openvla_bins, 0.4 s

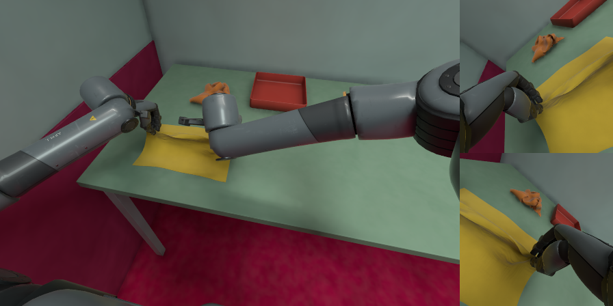R -14 -36 659, 0 66 76, 21 -74 64, 0, tips 17 40 122, 24 57 124, 6 57 124, -13 52 121. L -247 -75 693, 1 66 76, -21 74 -64, 0, tips 18 -40 122, 24 -57 124, 6 -56 124, -13 -53 121. Base. Head 13 49. Camera 534, 0 -66 -75

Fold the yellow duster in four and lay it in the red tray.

128 112 110 133 129 127 0 128 128 128 128 128 128 128 128 128 128 128 128 128 112 110 132 129 127 1 128 128 128 128 128 128 128 129 128 128 128 128 128 128 128 128 128
